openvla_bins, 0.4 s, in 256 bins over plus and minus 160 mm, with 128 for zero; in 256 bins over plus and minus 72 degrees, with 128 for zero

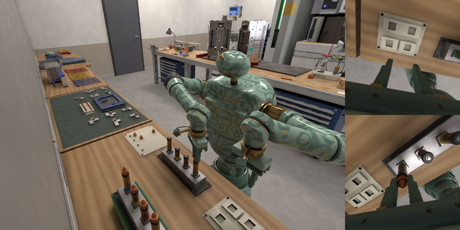R 104 184 793, 2 88 48, -23 -46 86, 20. L 246 216 616, 2 87 49, -58 -39 72, 40. Base. Camera 700, -2 -88 -48

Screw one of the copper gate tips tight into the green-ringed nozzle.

127 128 129 130 185 159 82 128 128 128 128 128 128 93 128 128 128
